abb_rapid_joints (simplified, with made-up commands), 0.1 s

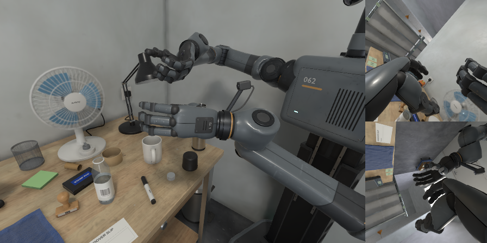R joints 24 98 -19 117 -38 13 14, 597 -203 1330, 97 16 20, -3 84 -53, 52, tips 17 12 123, 27 81 125, 6 81 124, -16 81 121. L joints 42 23 -50 103 -22 -36 143, 615 -136 1231, 34 -93 -9, -93 -32 -19, 75, tips 17 -1 123, 28 -92 124, 6 -92 125, -17 -92 121. Torso joints 724. Camera 751 221 1377, -44 -79 -43, -88 48 2
T_ROB_R: MoveAbsJ [24.1,98.2,-18.6,117.4,-38.0,12.8,13.8], v10, fine, tool0;
T_ROB_R: g_MoveTo 52.0;
T_ROB_R: Set_thumb [16.6,12.4,123.4];
T_ROB_R: Set_index [26.6,80.6,124.5];
T_ROB_R: Set_middle [5.6,81.1,124.3];
T_ROB_R: Set_ring [-15.6,81.0,121.2];
T_ROB_L: MoveAbsJ [41.9,23.1,-49.8,102.9,-22.0,-35.9,143.5], v10, fine, tool0;
T_ROB_L: g_MoveTo 74.7;
T_ROB_L: Set_thumb [17.0,-1.1,123.3];
T_ROB_L: Set_index [27.7,-92.1,124.5];
T_ROB_L: Set_middle [5.6,-92.4,124.6];
T_ROB_L: Set_ring [-16.7,-92.4,121.0];
Set_torso [724.4];

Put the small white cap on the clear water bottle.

T_ROB_R: MoveAbsJ [42.3,99.7,-39.4,118.4,-36.7,4.8,30.9], v1000, fine, tool0;
T_ROB_R: Set_thumb [16.5,12.2,123.3];
T_ROB_R: Set_index [26.5,80.7,124.5];
T_ROB_R: Set_middle [5.6,81.1,124.2];
T_ROB_R: Set_ring [-16.0,80.8,121.2];
T_ROB_L: MoveAbsJ [42.9,21.8,-49.3,98.0,-22.0,-31.3,143.4], v200, fine, tool0;
T_ROB_L: g_MoveTo 74.9;
T_ROB_L: Set_thumb [17.1,-0.8,123.3];
T_ROB_L: Set_index [27.4,-92.1,124.2];
T_ROB_L: Set_middle [5.6,-92.6,124.6];
T_ROB_L: Set_ring [-17.0,-92.7,121.0];
